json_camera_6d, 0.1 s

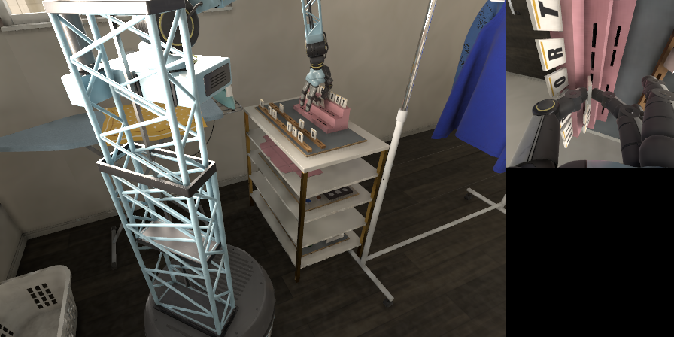R 351 -367 1502, 25 64 72, -88 47 -11, 1, tips 0 -14 175, 30 98 175, 0 11 178, -30 94 176. Base. Camera 709, -4 -82 -57
{"arm": {"position": [0.351, -0.367, 1.502], "rotation": [0.408, 0.606, -0.683, -0.877, 0.468, -0.109], "gripper": 0.001, "thumb": [0.000, -0.014, 0.175], "index": [0.030, 0.098, 0.175], "middle": [0.000, 0.011, 0.178], "ring": [-0.030, 0.094, 0.176]}, "base": [0.000, 0.000, 0.000]}

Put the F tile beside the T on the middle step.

{"arm": {"position": [0.352, -0.366, 1.505], "rotation": [0.409, 0.606, -0.682, -0.875, 0.472, -0.106], "gripper": 0.000, "thumb": [0.000, -0.008, 0.173], "index": [0.030, 0.098, 0.175], "middle": [0.000, -0.001, 0.173], "ring": [-0.030, 0.094, 0.176]}, "base": [0.000, 0.000, 0.000]}
